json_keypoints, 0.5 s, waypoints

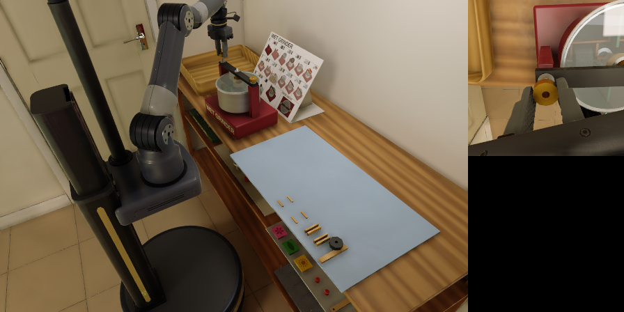R 500 405 274, 0 0 -100, 31 -95 0, 28. Base. Camera -44 -858 841, 31 70 -65, 89 -46 -7
{"arm": {"points": [500.0, 405.1, 394.4, 492.3, 427.7, 274.3, 507.3, 381.6, 274.5]}, "base": [0.0, 0.0, 0.000]}

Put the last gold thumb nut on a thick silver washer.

{"arm": {"points": [500.0, 404.8, 375.1, 496.8, 414.2, 255.1, 503.1, 394.8, 255.1]}}
